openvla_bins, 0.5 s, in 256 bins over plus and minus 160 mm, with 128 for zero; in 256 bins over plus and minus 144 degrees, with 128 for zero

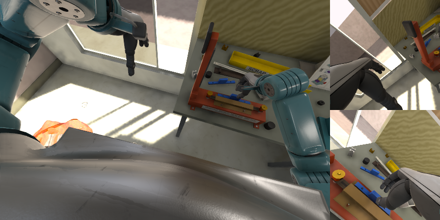R 328 -77 545, 0 43 90, 31 -86 41, 23, tips 15 28 124, 24 65 125, 6 66 125. L -77 -155 355, 0 43 90, -24 88 -42, 96, tips 15 12 123, 21 -106 124, 4 -106 125. Base. Camera 1361, 0 -43 -90

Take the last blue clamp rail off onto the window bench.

128 136 144 128 128 128 62 128 128 128 128 128 128 128 128 128 128 128 128 128 128 128 255 128 128 128 128 128 128 128 128 128 128 128 128
